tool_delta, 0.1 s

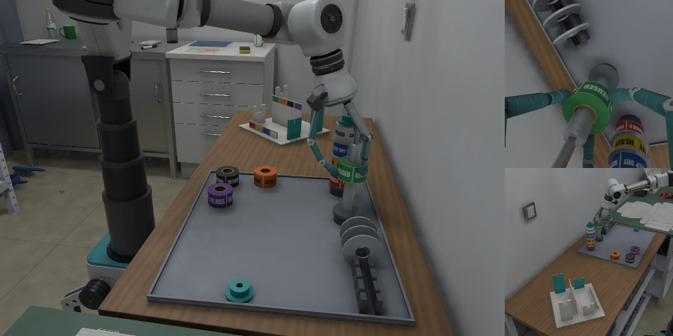R 206 327 714, 31 95 -2, -41 16 90, 53, tips 0 -33 199, 28 16 199, -29 17 199. Base. Camera 466, 0 42 91, 100 -1 0

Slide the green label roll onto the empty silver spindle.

R515508552500500500485t500514497i486490496m515489496 B500500500
